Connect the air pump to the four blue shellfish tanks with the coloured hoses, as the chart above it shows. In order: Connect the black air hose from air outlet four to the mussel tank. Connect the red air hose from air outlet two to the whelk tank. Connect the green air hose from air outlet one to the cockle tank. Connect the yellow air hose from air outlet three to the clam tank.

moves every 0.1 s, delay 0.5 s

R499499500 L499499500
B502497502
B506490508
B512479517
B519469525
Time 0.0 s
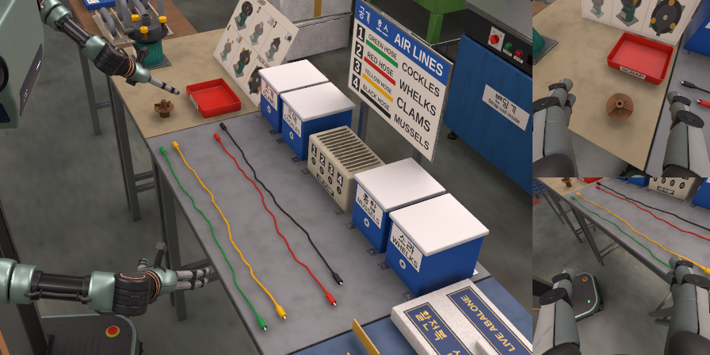C538 R447767503521556580596502473126t500425646i512574647m488574647e358715459 L413768711549565557574503433126t500575645i512426647m488426647e322688706

B525459532
B529452538
B533447543
B535445546
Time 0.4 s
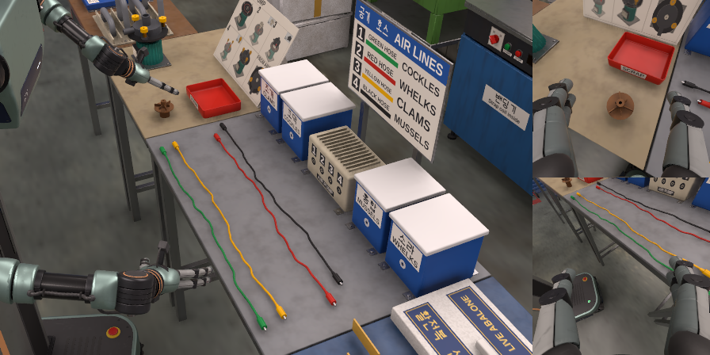C538 R449767503520556580597502474126t500425646i512574647m488574647e360715457 L412768711549566558575502434126t500575645i512426647m488426647e322688705

B537442549
B536443547
B536444546
B533448543
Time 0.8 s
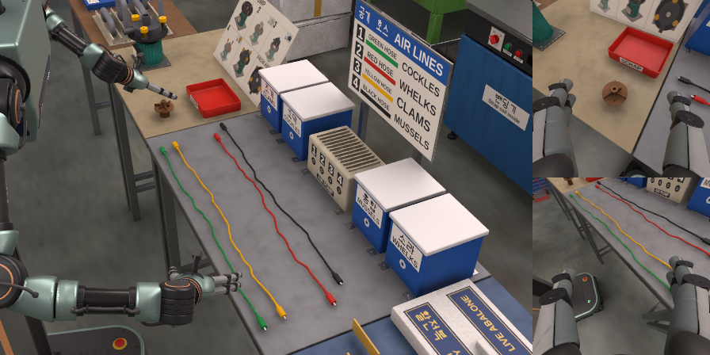C538 R465767498514556582598502482126t500425646i512574647m488574647e381715445 L410768702544565562580503440126t500575645i512426647m488426647e321688688

B527455537
B523461532
B517471523
B512481516
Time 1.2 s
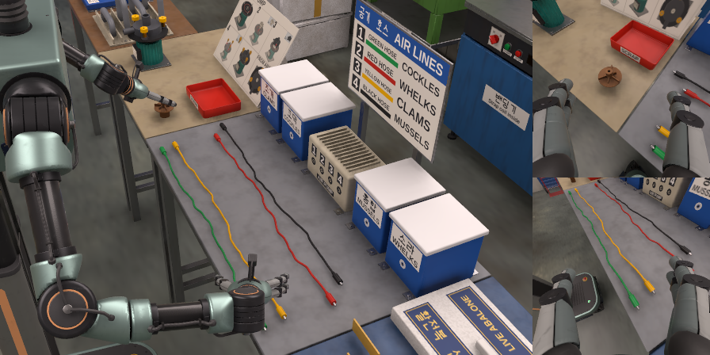C538 R495767495501556583600502498126t500425646i512574647m488574647e414715431 L410768688534565568588503453126t500575645i512426647m488426647e323688664

B505491508
hold
hold
hold
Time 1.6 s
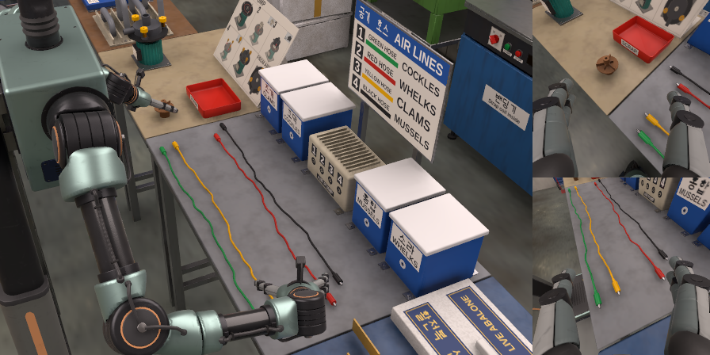C538 R515768494492556582600502508126t500425646i512574647m488574647e444715423 L411767677526565571593503463126t500575645i512426647m488426647e327688644

hold
hold
hold
hold
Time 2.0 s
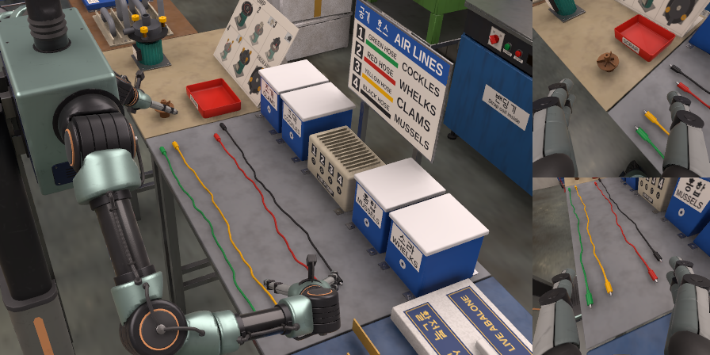C538 R519767495491556582599502510126t500425646i512574647m488574647e451715421 L411768676525565571593503464126t500575645i512426647m488426647e328687639

hold
hold
hold
hold
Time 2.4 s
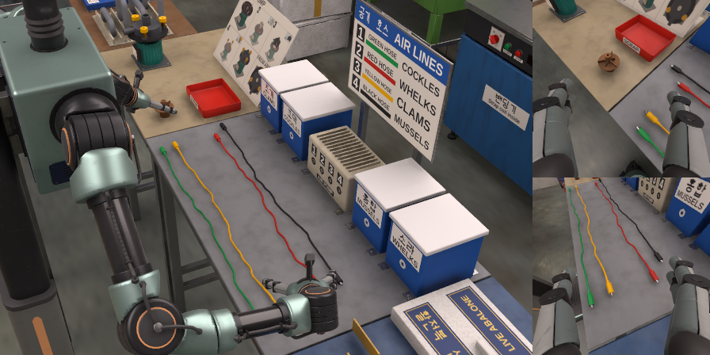C538 R518767495491556582599502510126t500425646i512574647m488574647e451715421 L410768676525565571593503464126t500575645i512426647m488426647e328688639

hold
hold
hold
hold
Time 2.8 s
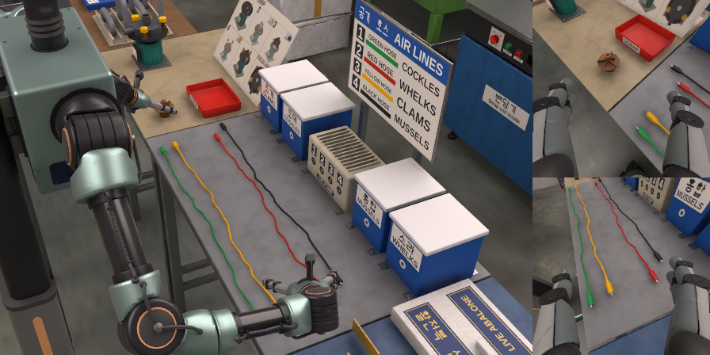C538 R518767495491556582599502510126t500425646i512574647m488574647e451715421 L410768676525565571593503464126t500575645i512426647m488426647e328688639

hold
hold
hold
hold
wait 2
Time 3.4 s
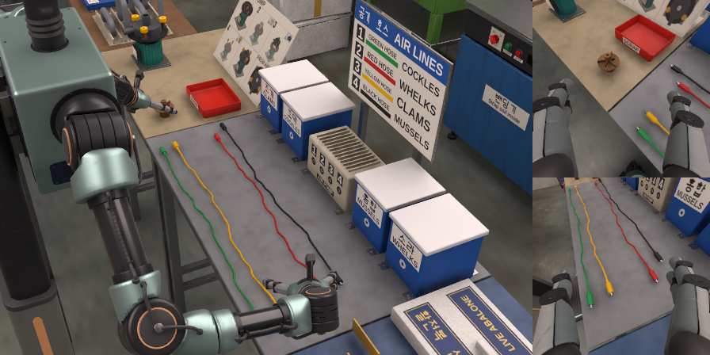C538 R518767495491556582599502510126t500425646i512574647m488574647e451715421 L410768676525565571593503464126t500575645i512426647m488426647e328688639

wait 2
R501496501499499499500t500503500i500497500m500497500 L506493502500497495500t500497500i500504500m500504500
R503492502498498499500t500512500i500489500m500489500 L514487504500494490500t500488500i500512500m500512500
R505488504498498499500i500488500m500488500 L521483507501492486500t500488500i500512500m500512500
R506486506497497498500t500510499i500489499m500489499 L523481508501491484500t500489500i500511500m500511500
R507484506496497498500t500507499i500490499m500490499 L524479508500490483500t500493500i500511500m500511500
R508482507496497497500t500506500i500489500m500489500 L524479508499490482500t500494500i500511500m500511500
R508481507496497497500t500506500i500488500m500488500 L522479509499491482500t500495500i500511500m500511500
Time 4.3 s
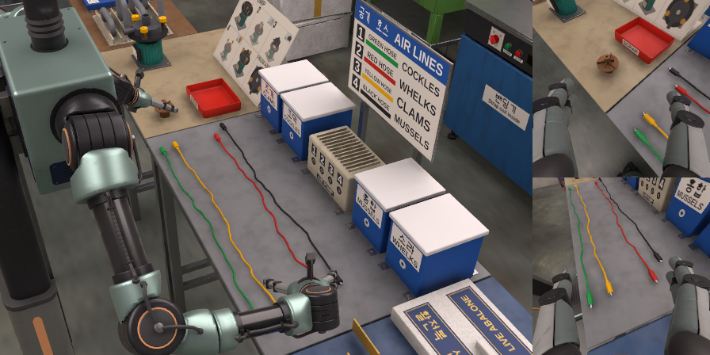C538 R519767495490557582599502511126t500427646i512572647m488572647e451715421 L412766677526564572594499467126t500573646i512428647m488428647e328688639

R508480508495497497500t500506500i500487499m500487499 L522478510499491482500t500494499i500511499m500511499
R508481508495497497500t500507500i500488495m500488495 L521478510499491483500t500493499i500511495m500511495
R508481507495497496500t500508500i500488489m500488489 L520479509499491482500t500492500i500512491m500512491
R508481507495498496500t500509500i500487485m500487485 L518478510498491482500t500491500i500513485m500513485
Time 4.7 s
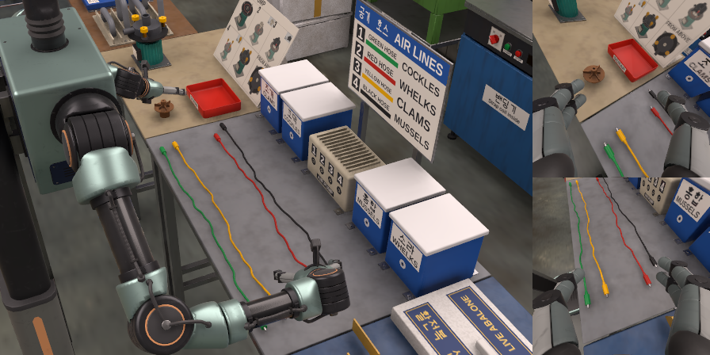C538 R522761498489561578599500514100t500440645i512557646m488557646e455715422 L422758681530558576595477480099t500560646i512443647m488443647e330695636

R508480507495499496500t500509497i500489489m500489489 L518477511498490482500t500491497i500512488m500512488
R508480507495499496500t500509493i500490494m500490494 L517477511498491483500t500491493i500510492m500510492
R509481508495499496500t500509489i500490498m500490498 L516477511497491483500t500491489i500510497m500510497
R509481508495499496500t500513486i500494499m500494499 L515476512497491483500t500488486i500506499m500506499
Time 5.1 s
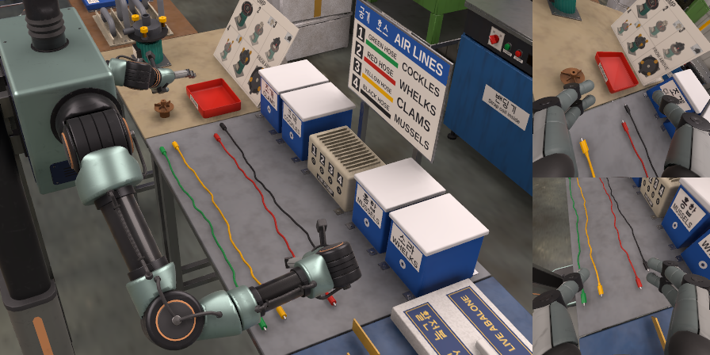C538 R526754501488567573598497519077t500447646i512542644m488542644e459715425 L432749685533551579588454493078t500552645i512457644m488457644e334702635

R509482508495500495500t500511490i500494500m500494500 L514476512496491483500t500489490i500505500m500505500
R509483508494500495500t500509494i500495500m500495500 L513476511496491482500t500491494i500505500m500505500
R509486509494501495500t500506499 L511475511496491482500t500494498
R509489509494501495500t500505500 L510476510496491483500t500495500
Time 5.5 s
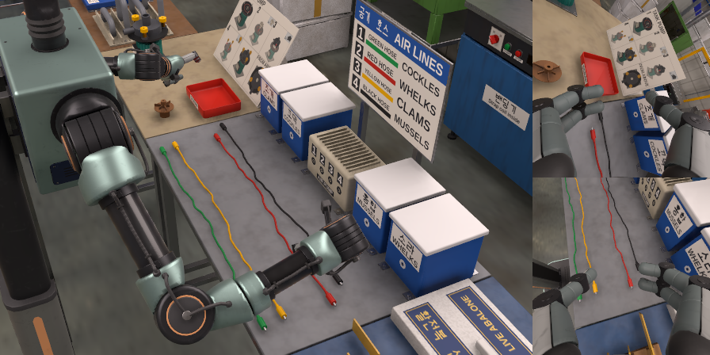C538 R530746504491573568597492521052t500459641i512528631m488528631e464715428 L440740690535546582574433506052t500541641i512472631m488472631e339707634

R510492508494501496500t500508500 L510475511496490483500t500493500i500502500m500502500
R510495507494501496500t500506499i500498499m500498499 L509477510495490483500t500495499i500501499m500501499
R510497507494501496500t500503500i500500499m500500499 L508477509495491483500t500491497i500505498m500505498
R508499507495501496500t500502499i500497499m500497499 L507478508495491484500t500501500i500501500m500501500
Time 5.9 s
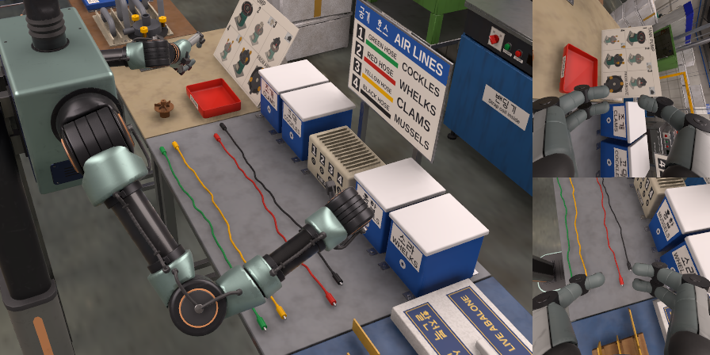C538 R534739507495578562597488523032t500471629i512521631m488521631e469716434 L446731695535542584554418519033t500529629i512478631m488478631e346709636

R508501506495501496500t500501500i500501500m500501500 L506478507494490484500t500496498i500505498m500505498
R507504505494501496500 L505480506493490484500t500501502i500498501m500498501
R507505505494501496500 L504481505493490484500
R507506506494500497500 L504484505493490484500
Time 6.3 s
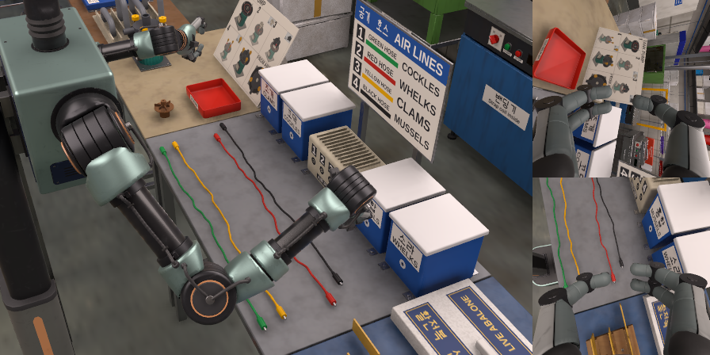C538 R539737511501584555596484522023t500479629i512519630m488519630e473718443 L450721699533539586529409531024t500522629i512481630m488481630e352711638

R507507505494500497500 L503486505493490485500
R506508505494500497500 L502489504493490486500
R505509505494500497500 L502491503492489486500
R505509505494500498500 L501494501492489486500
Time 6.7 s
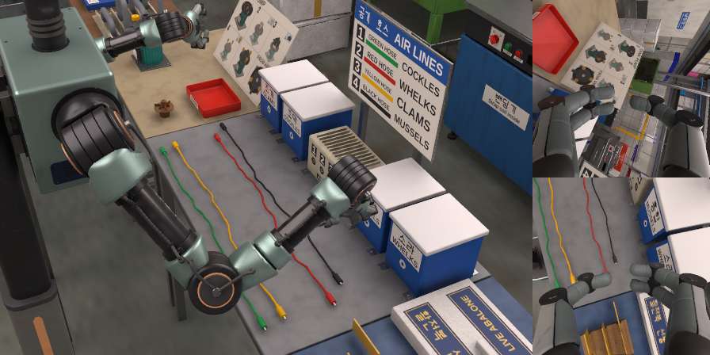C538 R542738513506587548596481522022t500480629i512519630m488519630e474721451 L453713702530540587503409541019t500519628i512483629m488483629e359711640

R504511504494500498500 L501497500491488486500
R504511504494500498500 L501500499491488487500
R503512505493499498500 L502501498491488487500
R503512505493499498500 L502504497491488487500
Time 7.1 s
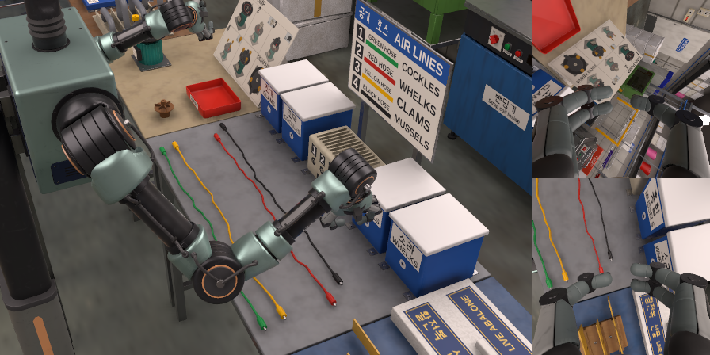C538 R545742516510591541595479524022t500480629i512519630m488519630e475723460 L455708705526543586477416549022t500520629i512481630m488481630e365712641

R502512505493499498500 L503507496491488487500
R501512505493499498500 L503509495490487488500
R500511505493499499500 L503511494490487489500
R499511505493500499500 L504514493490487489500
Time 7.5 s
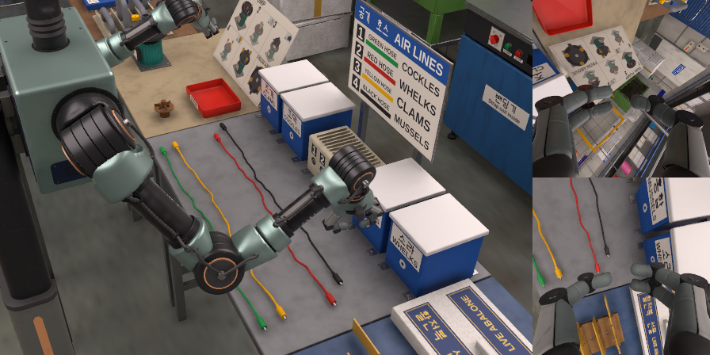C538 R548747518512594533594479526022t500480629i512519630m488519630e475724467 L455708705521550584453429553022t500520629i512481630m488481630e373714640

R498511506493499499500 L504517493490486489500
R498511506493499500500 L504519494490486490500
R498510506492499500500 L504521494490486491500
R497510506492499500500 L504523494490486491500
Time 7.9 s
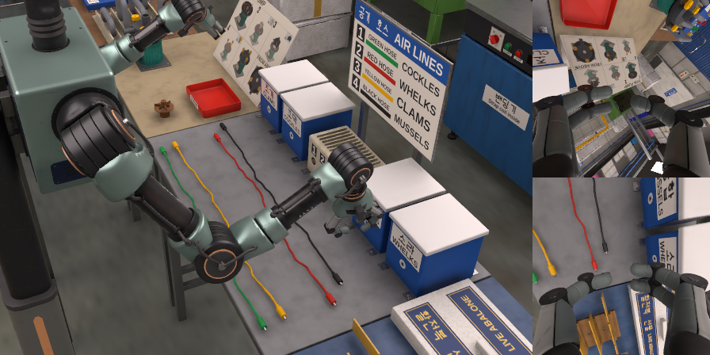C538 R549752520514596523593479530022t500480629i512519630m488519630e473725475 L457711704515558580433447551022t500520629i512481630m488481630e380716638

R496510506492499499500 L503526495490485491500
R495511506493499500500 L503527495490484492500
R494510506493499500500 L503528495491484493500
R494510506493500500500 L504530494491484493500
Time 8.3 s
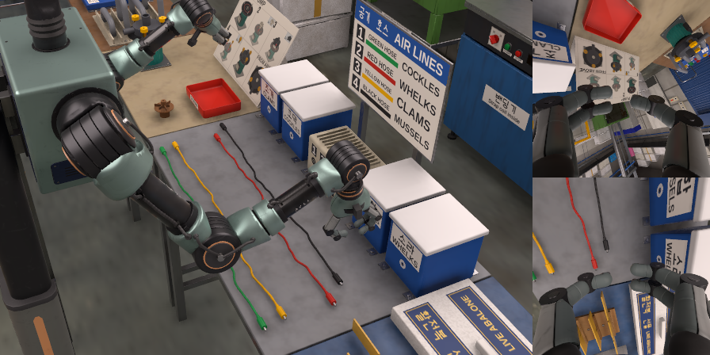C538 R549757522514598514593482533022t500480629i512519630m488519630e472726483 L459719701510567574417465543022t500520629i512481630m488481630e387719635

R494509506492500499500 L504531494491484493500
R494509506492499499500 L504531493491484493500
R494509506492499499500 L504532493491484493500
R494509505493499500500 L504532493491484493500
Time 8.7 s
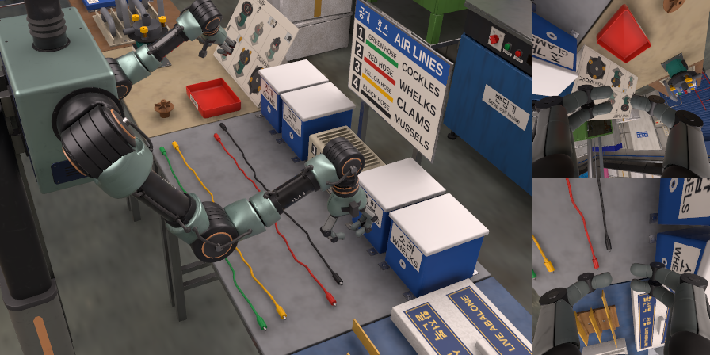C538 R547762525514599503592486536022t500480629i512519630m488519630e470726490 L460731699503576565406481527022t500520629i512481630m488481630e392720632

R493508505493499500500 L504531493491484493500
R494508504494499499500 L504532491491484494500
R494507505494499499500 L504532490492483494500
R494506503495499499500 L503531490492483494500
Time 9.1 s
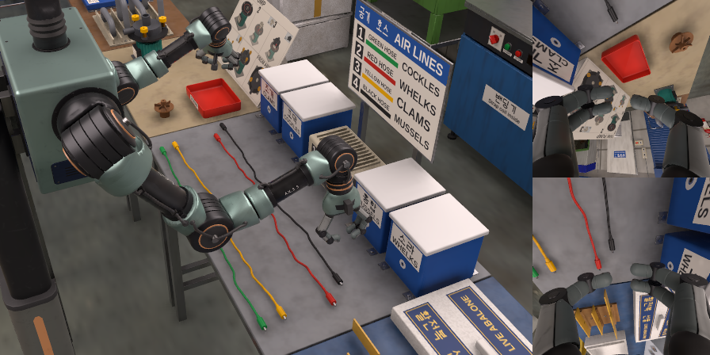C538 R545766528514599492592490539022t500480629i512519630m488519630e467726497 L462744697497584554400493506022t500520629i512481630m488481630e397721629

R494505503495499499500 L503530490492484494500
R495505502496499499500 L503526491493486495500
R496503502497499499500 L502520492495489496500
R498502500 L500510495497494498500
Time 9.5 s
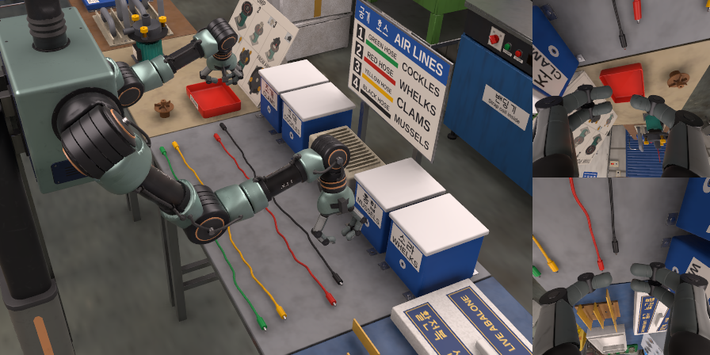C538 R543770530515597483591493541022t500480629i512519630m488519630e464725502 L464759694493591542402501483022t500520629i512481630m488481630e401721627

R499500499499500500500 L499503497
hold
hold
hold
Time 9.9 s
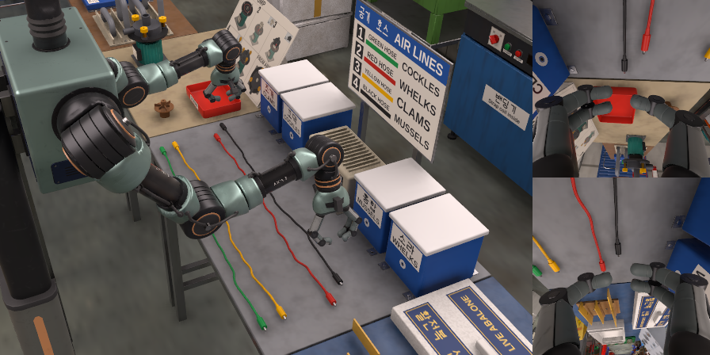C538 R541772531517596477590494542022t500480629i512519630m488519630e462725506 L466771690492595531408505461022t500520629i512481630m488481630e405720626

hold
R499499498 L498498499
R498499498 L498497498
R498499498
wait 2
L499499499
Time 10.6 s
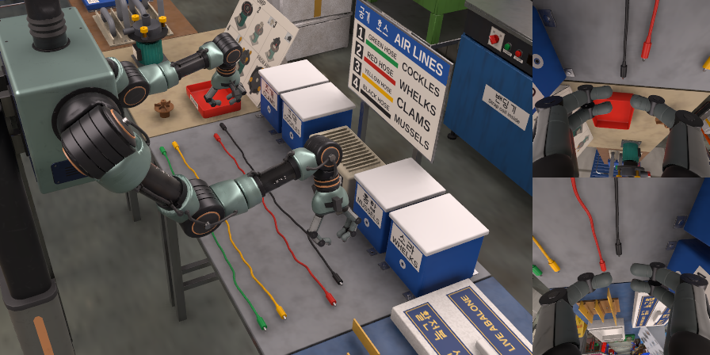C538 R541773532517595475590495543022t500480629i512519630m488519630e462724507 L466773689492596528409505458022t500520629i512481630m488481630e405720626

R499503499e502503500 L499503499e502503500
R499511499e502511500 L499511499e502511500
R499520499e502518500 L499519499e502519500
R500524499e502521500 L500523499e503521499
R500524499e502521500 L500523499e503521499
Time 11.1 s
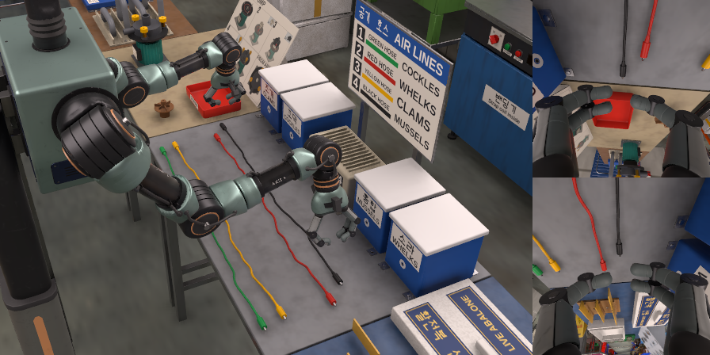C538 R540773531517595476590495543022t500480629i512519630m488519630e461725506 L466772689492596528409505458022t500520629i512481630m488481630e405720626

R499520498e502521500 L500519498e502521500
R499513498e502517501 L499512498e501517501
hold
hold
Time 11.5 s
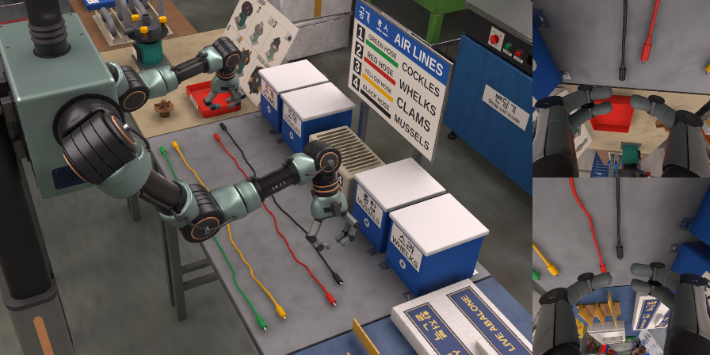C538 R540777531517595476590495543022t500480629i512519630m488519630e461729506 L465777689492596528409505458022t500520629i512481630m488481630e405724626

hold
hold
hold
R501509496 L499509502500499500500
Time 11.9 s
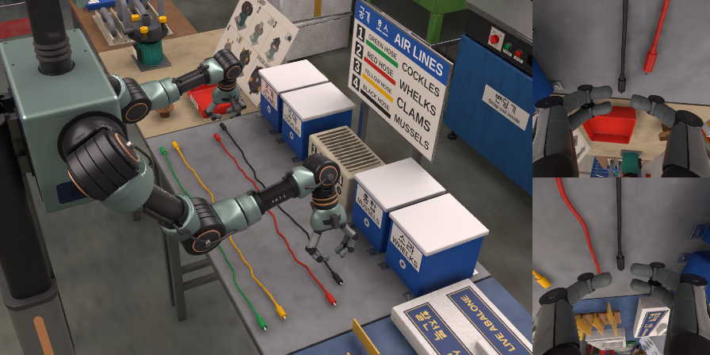C538 R540786531517595475590495543022t500480629i512519630m488519630e461738506 L466786689492596528409505458022t500520629i512481630m488481630e405733626

R503519493 L498519504
R503526491 L497526505500499500500
R504526491 L497525505501499500500
R502522493 L497521504
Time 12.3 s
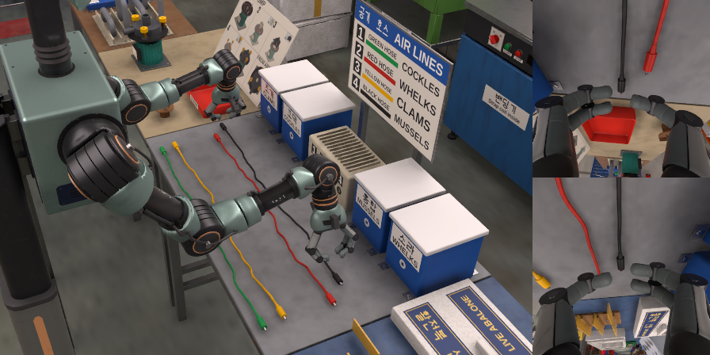C538 R541786531517595476590495543022t500480629i512519630m488519630e461738506 L466786689492596528409505458022t500520629i512481630m488481630e405733626

R501516495501499499500 L498515503
R500508496 L498508501500500499500
hold
R500499499500500500500i500500501 Li500499501
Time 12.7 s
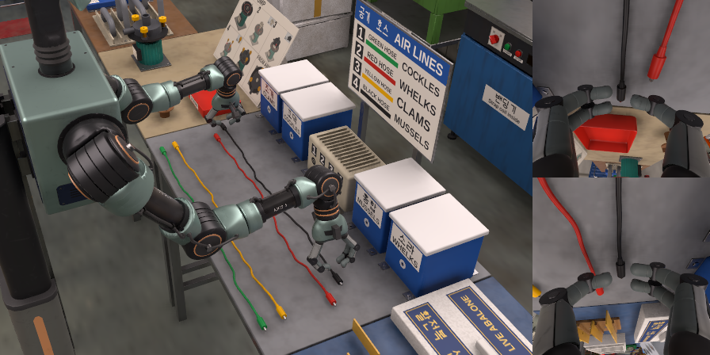C538 R542794529517595475590495543022t500480629i512519630m488519630e462739504 L465794691491596528410505457022t500520629i512481630m488481630e406733626

L499500499
L499500499
Li500499502
Rt500504500i500496500m500496500 Lt500495500i500503502m500504501
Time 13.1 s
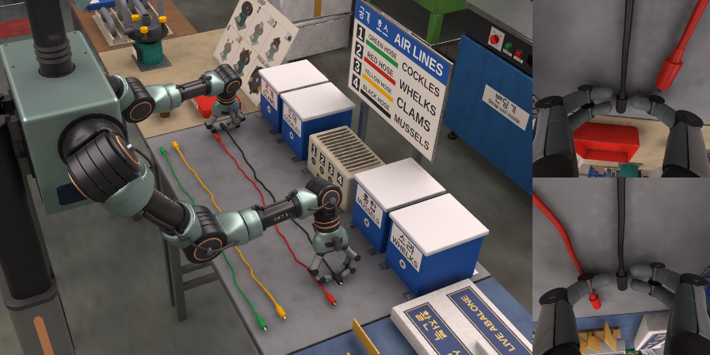C538 R543800527518596476590494543022t500480629i512519630m488519630e463739502 L465800693492595529410506456021t500520629i512481629m488481630e408732626

Rt500505500 Li500504501
Ri500495500m500496500 Lt500495500i500504501m500505500
Rt500503500i500495500m500496500 Lt500496500i500505501m500506500
Rt500503500m500496500 Li500504501m500506500
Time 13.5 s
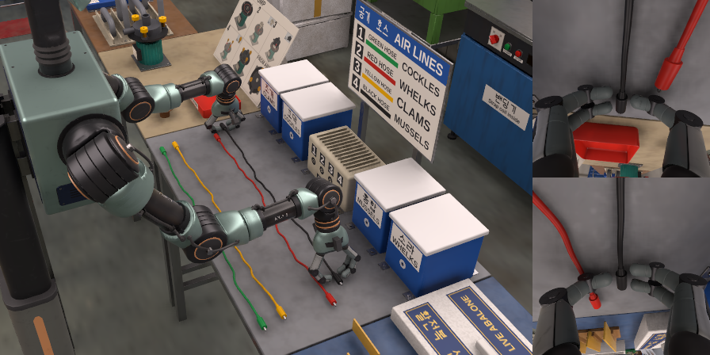C538 R543800527517596476590495543022t500480629i512518630m488519630e463739502 L465800693492596529410506456021t500520630i512482629m488481630e408732626

Ri500496500m500496500 Lt500497500i500504501m500505500
Rt500503500i500496500m500496500 Lt500502500i500504501m500500499
Rt500501499i500499500m500499500 Li500504500m500499499
Rt500507495i500494497m500494497 Lt500495496i500503498m500506497
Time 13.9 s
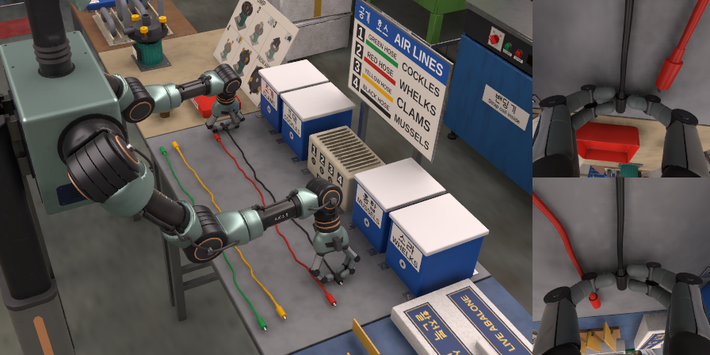C538 R543800527517596476590495543014t500484629i512514630m488515630e463739502 L465800693492596529410506456013t500515629i512485630m488485631e408732626

Rt500513491i500490494m500489494 Lt500487492i500506496m500511495
R499499499t500514490i500488492m500488492 Lt500482489i500509494m500515492
R499496499t500515490i500487492m500486492 L499496498t500484490i500511494
R499490500 L499490498
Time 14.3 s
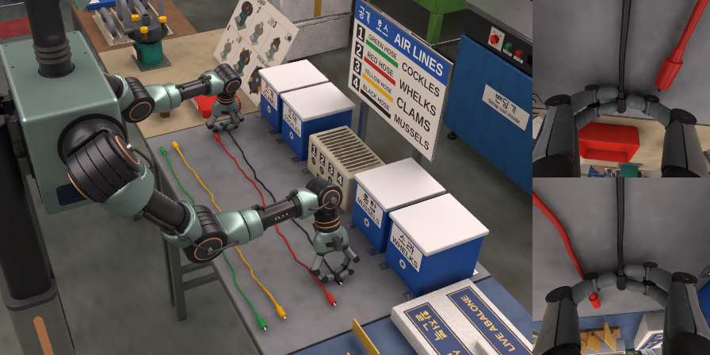C538 R543800527517596476590494543009t500486630i512511630m488512631e463739502 L465800693492595529410506456009t500515630i512489630m488488631e408732626

R499478504501497500500 L502478495500504499500t500486491i500510495m500514492
R499469508502493499500 L504467490500508499500t500488493i500508496m500512494
R500465512503487499500t500514491i500488493m500487492 L510461482499512498500
R501468514504484499500t500511494i500490495m500489494 L514463474499516497500m500513494
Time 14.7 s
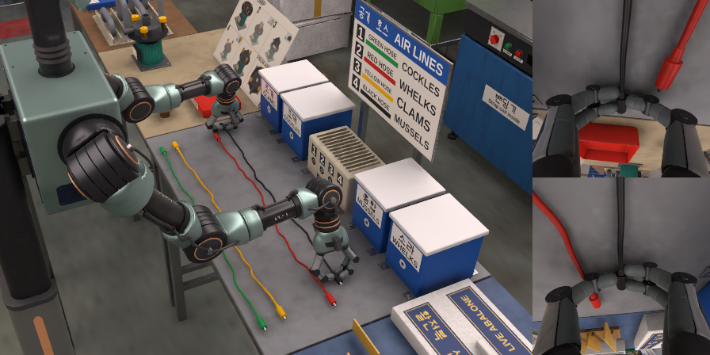C538 R543800527517596476590495543008t500487629i512511630m488513631e463739502 L465800693492595529410506456007t500513629i512490629m488488631e408732626

R502476514504482498500 L519474468499518496500t500486491i500510495m500514493
R503486513504482498500 L522488464498519497500t500484490i500511494m500515492
R504492512504482498500 L524494462498519497500t500485490
R504494512505482499500 L524495462499519496500t500488493i500508496m500512494
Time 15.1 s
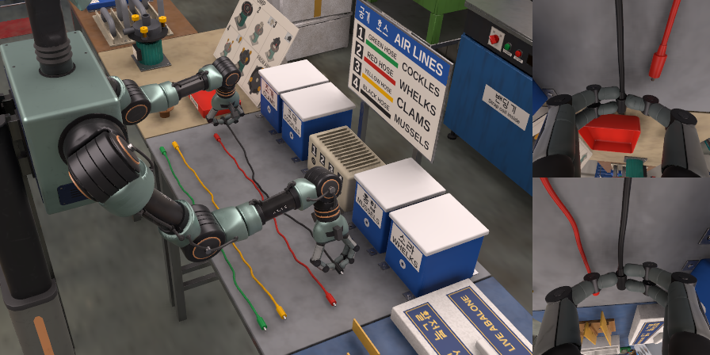C538 R543791530520596479587493549008t500487629i512511630m488513631e462739503 L466791690495596529407506463007t500513629i512490629m488488631e405734626

R502496511505481499500 L523495462499519496500m500513493
R500496512505481498500 L522496463498519496500
R499497513505481498500 L524495462498519496500
R499497514505482498500 L524495463499518497500
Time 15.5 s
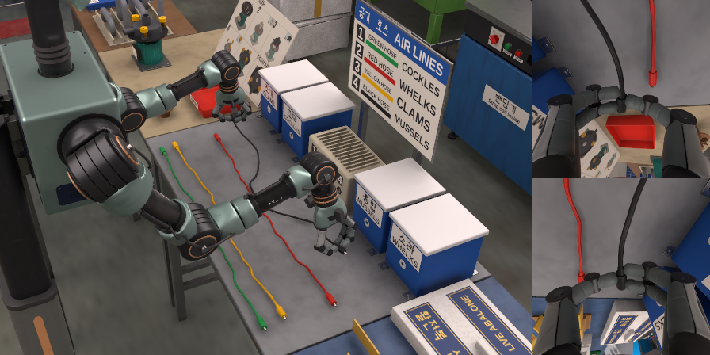C538 R544782537526596490571488569008t500487629i512511631m488512631e460740505 L475782677507596527401511488007t500513630i512491630m488488632e403737622

R498497514505482498500 L525496463499519497500
R496497515505482498500 L525496464498519496500
R495497516504481498500 L525495463498519496500
R494497517504481498500 L524495463499519496500
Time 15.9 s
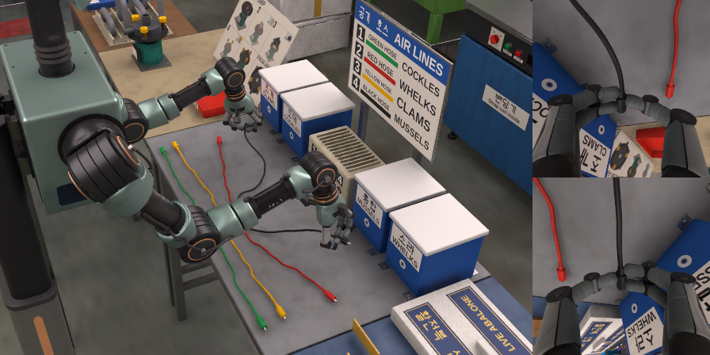C538 R545781542529596504550481584008t500487629i512511631m488512631e459740504 L485780662519596521402516515007t500513630i512490630m488488632e404741614

R493497517505481499500 L524496463499519496500
R493497516505481499500 L524497463498519496500
R494497516505482498500 L523497464498519496500
R494497517505482498500 L522498463498519496500
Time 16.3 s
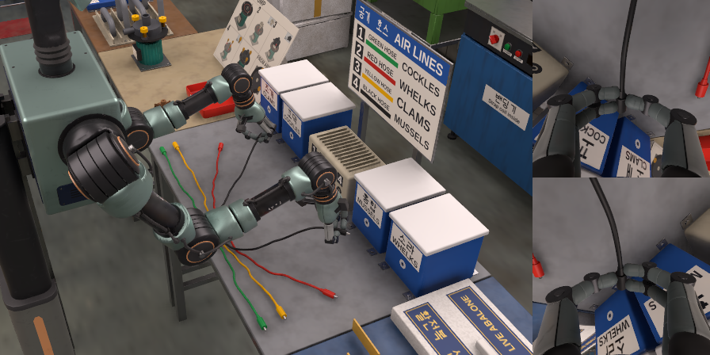C538 R544780549528594518526475593008t500487629i512510631m488512631e458741503 L496779647528595513411521540007t500513630i512490630m488488632e409742606

R495497517505482499500 L522498462499519496500
R496496516505482499500 L522498462499519496500
R498496514504482498500 L521499463499519496500
R499497512504484498500 L519499467499517496500
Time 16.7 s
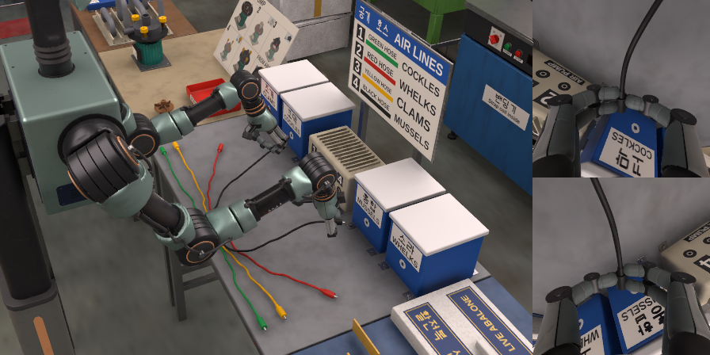C538 R542779557523592531500468595008t500487629i512510631m488512631e459741503 L506778631535594502426526562007t500513630i512490630m488488632e415742598

R499498510503487499500 L515499473499514497500
R499497507503490499500 L511499480499510498500
R498498504 L505499489499505499500
hold
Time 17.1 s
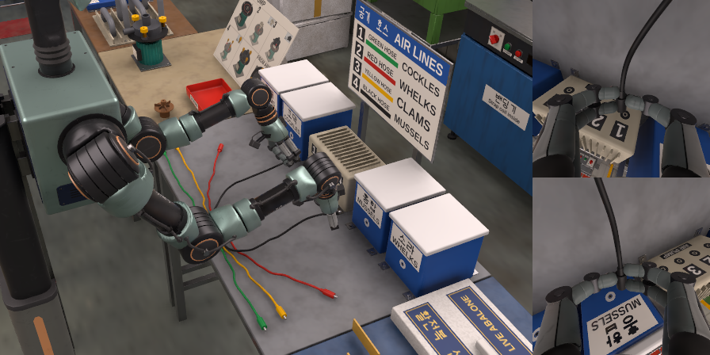C538 R540778564516589542475462589008t500487629i512510631m488512631e461740503 L516777616539591491447531579007t500513630i512490630m488488632e420740591

R498499500500500500500
hold
hold
hold
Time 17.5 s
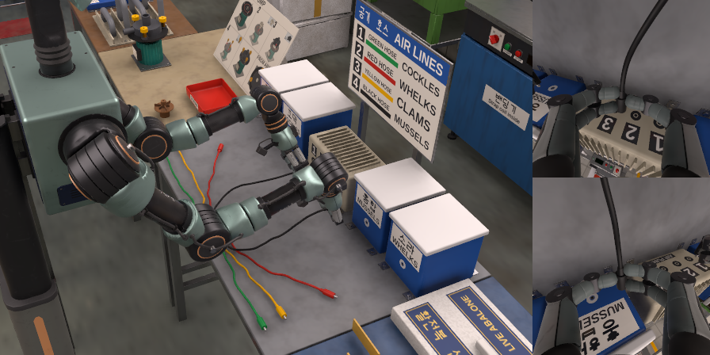C538 R540777568510587548459459582008t500487629i512510631m488512631e464738503 L522778605540590482463534587007t500513630i512490630m488488632e425737587

L499500500
R499498500
hold
hold
hold
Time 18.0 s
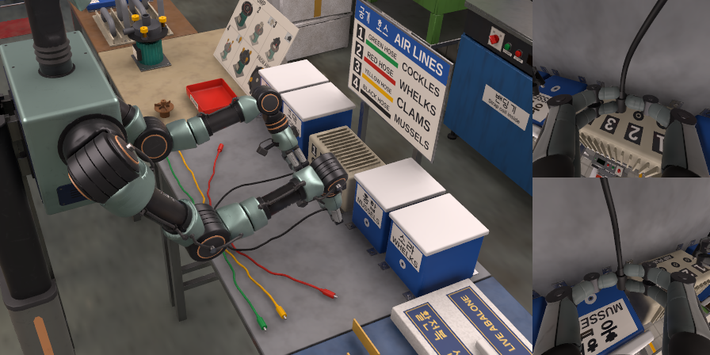C538 R540778568509587548459459581008t500487629i512510631m488512631e464738503 L523777605540590482464534587007t500513630i512490630m488488632e425737587

hold
L499499500
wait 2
B503493500
B510479499
B516466498
B518462497
B516467497
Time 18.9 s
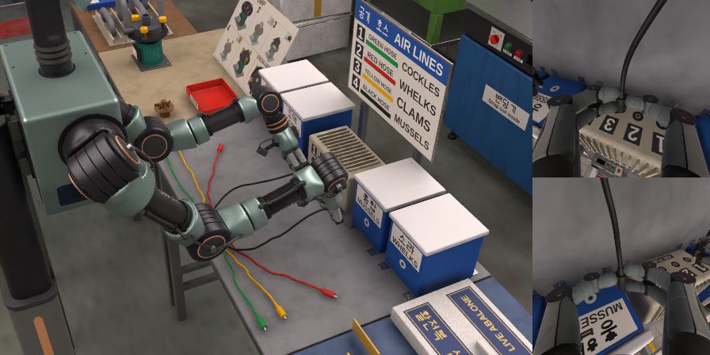C538 R540777568509587548459459582008t500487629i512510631m488512631e464738503 L523778605540590482464534587007t500513630i512490630m488488632e425737587

B510480498
hold
hold
hold
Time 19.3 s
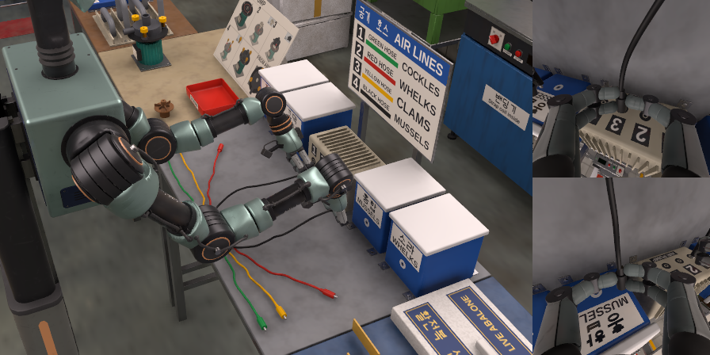C538 R545777564510587548459460582008t500487629i512510631m488512631e471738498 L528778601541589481464535587007t500513630i512490630m488488632e432737582

hold
hold
hold
hold
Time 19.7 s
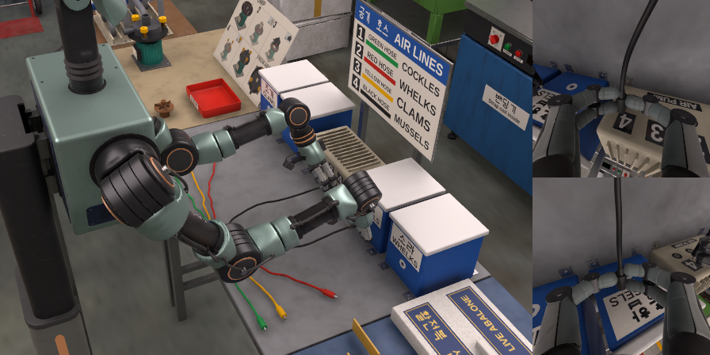C538 R556778554509587549460458582008t500487629i512510631m488512631e478738491 L539778591539590482464533587007t500513630i512490630m488488632e440737575

hold
hold
hold
hold
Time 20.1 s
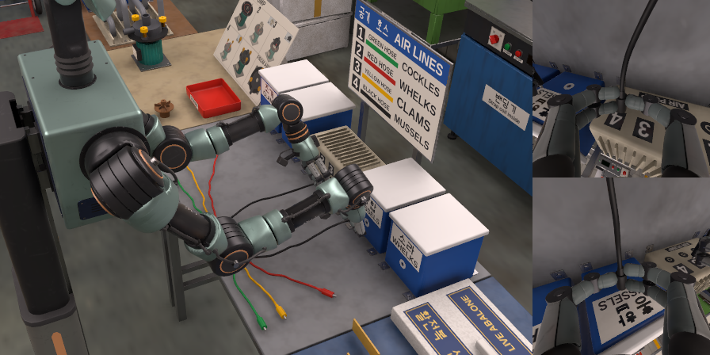C538 R553777556510587548459460582008t500487629i512510631m488512631e478738491 L536778593540590481464534587007t500513630i512490630m488488632e439737576

hold
R499510504 L501510498
R497520510500499500500 L502520498
R496525512 L502524498500499500500
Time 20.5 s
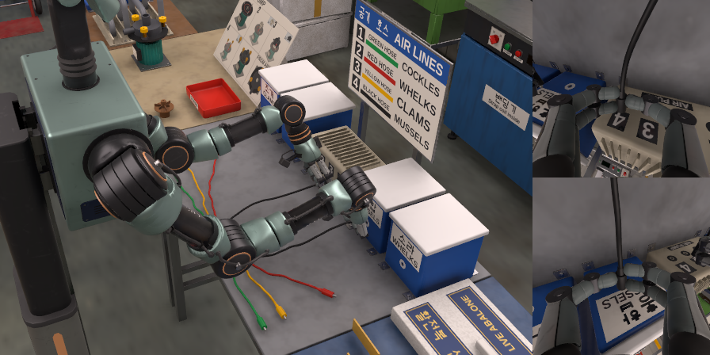C538 R554777556510587548459459582008t500487629i512510631m488512631e478738491 L537778593540590481464534587007t500513630i512490630m488488632e440737576

R497521510t500512492i500490494 L502520499
R498513506t500512493m500489495 L501512498
hold
hold
